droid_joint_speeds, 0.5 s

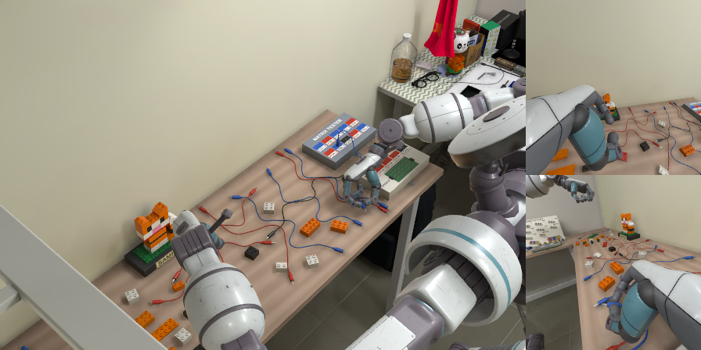R joints 92 66 -86 113 122 -44 -15, 538 -146 30, -49 41 -76, 64 77 0, 0, tips 25 44 133, 28 69 136, 9 56 79. L joints 60 91 -27 115 107 -46 30, 638 398 278, 0 -58 -82, -100 0 0, 8, tips 25 -38 133, 26 -78 135, 9 -54 93. Torso joints 421. Camera -244 1157 1560, 50 -54 -68, -74 -67 -1

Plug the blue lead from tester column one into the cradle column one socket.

[0.03, 0.02, 0.00, 0.04, -0.05, 0.01, 0.07, 1.00, 0.000, 0.000, 0.000, 0.000, 0.000, 0.000, 0.000, 0.000, 0.000, 0.00, 0.00, 0.00, 0.00, 0.00, 0.00, 0.00, 0.93, 0.000, 0.000, 0.000, 0.000, 0.000, 0.000, 0.000, 0.000, 0.000, 0.000]
